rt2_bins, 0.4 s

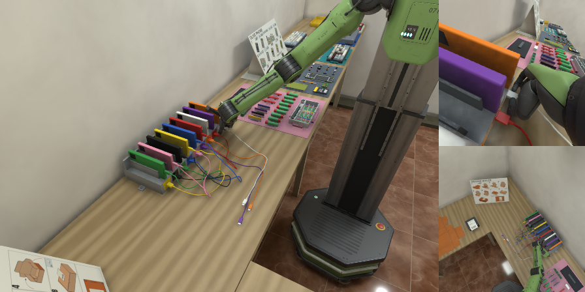R 318 -596 22, 7 -33 -94, -98 -20 0, 7, tips 14 31 107, 18 62 108, 7 45 63, -10 43 55. Base. Camera 1173 48 789, -62 -48 -63, -60 80 -2

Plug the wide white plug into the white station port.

0 123 142 150 121 138 135 216 131 125 128 128 132 127 128 127 132 128 127 132 128 128 128
